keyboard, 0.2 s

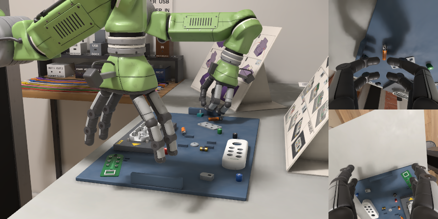R -60 222 631, 0 100 0, -84 0 54, 126, tips 18 -74 146, 18 73 147, -18 73 147, -18 -74 147. L 129 291 1103, -35 94 5, 20 13 -97, 13, tips 18 15 131, 18 -15 131, -18 -15 130, -18 15 130. Base. Camera 331, 0 25 97, 100 1 0

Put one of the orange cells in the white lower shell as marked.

L> a1 f10
